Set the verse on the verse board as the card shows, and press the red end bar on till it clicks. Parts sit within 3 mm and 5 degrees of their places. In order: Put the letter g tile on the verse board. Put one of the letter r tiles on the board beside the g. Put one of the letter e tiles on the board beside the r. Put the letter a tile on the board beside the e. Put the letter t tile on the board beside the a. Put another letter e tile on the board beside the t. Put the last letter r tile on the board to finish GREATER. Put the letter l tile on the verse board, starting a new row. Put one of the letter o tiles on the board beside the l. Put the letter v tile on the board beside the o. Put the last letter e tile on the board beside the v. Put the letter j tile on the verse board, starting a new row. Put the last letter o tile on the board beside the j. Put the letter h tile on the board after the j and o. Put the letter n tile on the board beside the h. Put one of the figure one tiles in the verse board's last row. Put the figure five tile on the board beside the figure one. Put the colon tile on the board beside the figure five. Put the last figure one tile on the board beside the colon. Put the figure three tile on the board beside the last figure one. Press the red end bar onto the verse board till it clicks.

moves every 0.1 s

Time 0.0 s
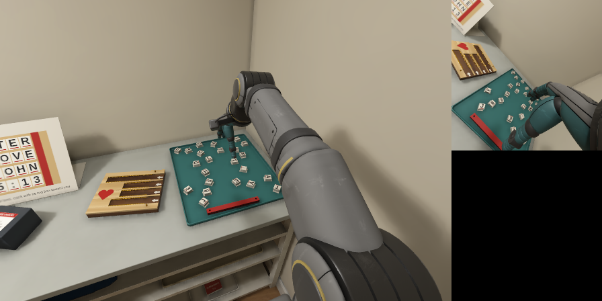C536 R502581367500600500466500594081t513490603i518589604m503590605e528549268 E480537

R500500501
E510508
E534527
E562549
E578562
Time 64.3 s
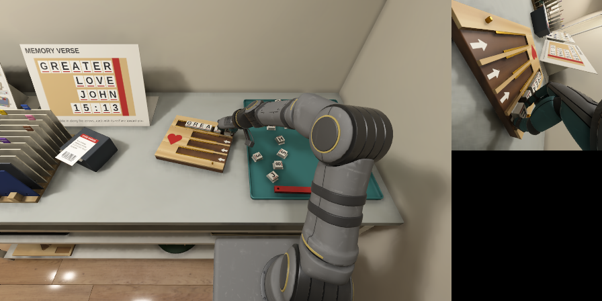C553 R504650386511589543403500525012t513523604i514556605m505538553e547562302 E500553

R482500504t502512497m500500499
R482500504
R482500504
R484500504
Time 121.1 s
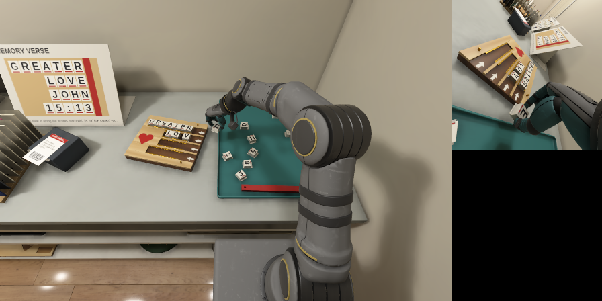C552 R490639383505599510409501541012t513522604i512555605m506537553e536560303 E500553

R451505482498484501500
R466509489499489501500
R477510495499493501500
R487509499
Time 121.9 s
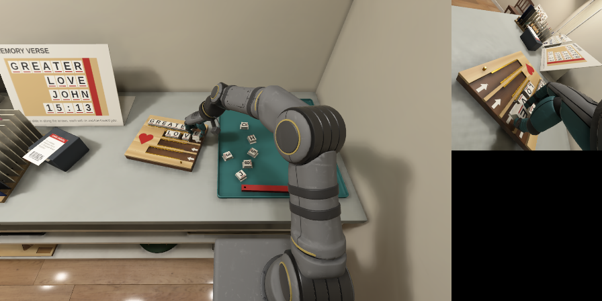C552 R472643377502600508403500523012t513522604i512555605m506537553e532564307 E500553

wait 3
R501499500
hold
hold
R501505500
R501511500
R501514500
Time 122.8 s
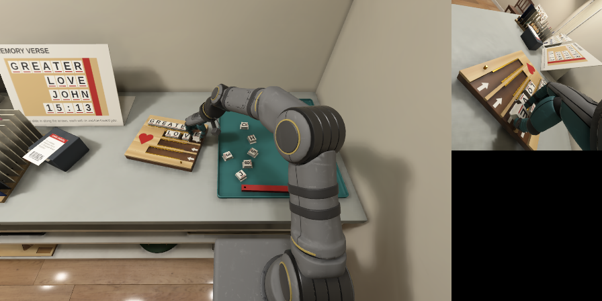C552 R472644377502600508403500523012t513522604i512555605m506537553e532565308 E500553

R500513501
R501508502
R501505504501500499500
R501503502506500498500
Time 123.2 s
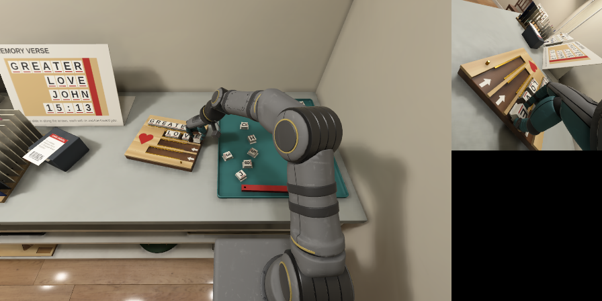C552 R472647378502600509403500523012t513522604i512555605m506537553e532566309 E500553

R500504499511500497500
R499504497513500497500
R497504497512500497500
R492503499508500498500
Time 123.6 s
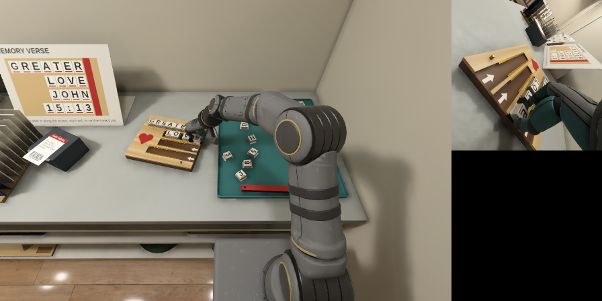C552 R472649378505598520403500523012t513522604i512555605m506537553e532564307 E500553

R488502501
R486501503
R485500503
R487500503
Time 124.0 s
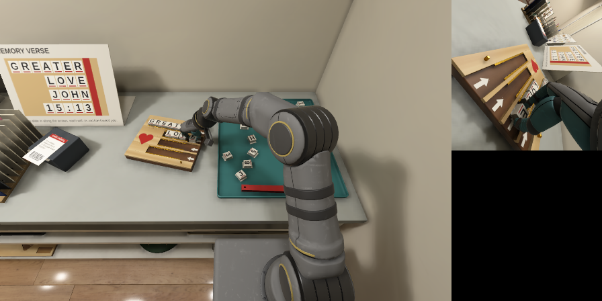C552 R467649378506597524403500523012t513522604i512555605m506537553e529565307 E500553

R490500502
hold
R497500501
hold
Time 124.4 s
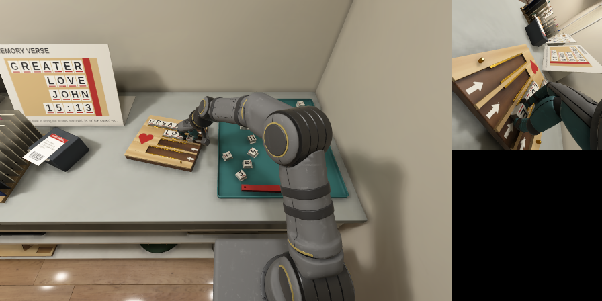C552 R465649379506597524403500523012t513522604i512555605m506537553e527566307 E500553

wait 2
R501500500
Rt500509498i502491497
Rt500503499i501497499
Rt500499500i500501500
